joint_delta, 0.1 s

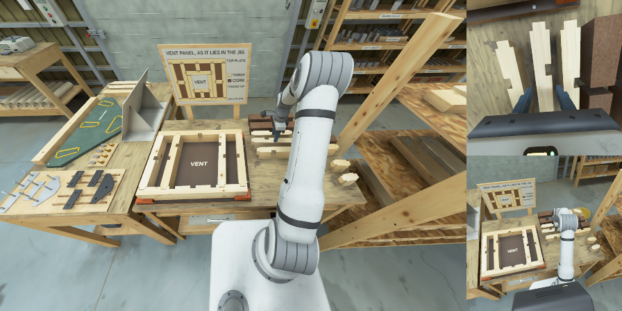R joints 11 38 97 0 45 -99, 615 -109 95, 0 0 -100, 100 -4 0, 48. Torso joints 543. Base. Head -2 52. Camera -1 147 718, 62 -2 -79, -4 -100 0

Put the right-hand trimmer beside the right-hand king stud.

R497511502493487513500 B500500500 E500499
